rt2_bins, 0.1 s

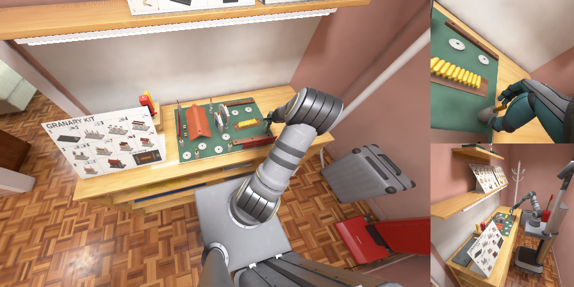R 448 -294 75, 0 0 -100, 88 -48 0, 35, tips 13 15 104, 18 63 106, 4 63 105. Base. Head -15 58. Camera 6 140 716, 51 -14 -85, -26 -97 0

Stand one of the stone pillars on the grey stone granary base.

0 128 128 127 128 128 128 145 128 128 128 128 128 128 128 128 128 128 128 128 128 128
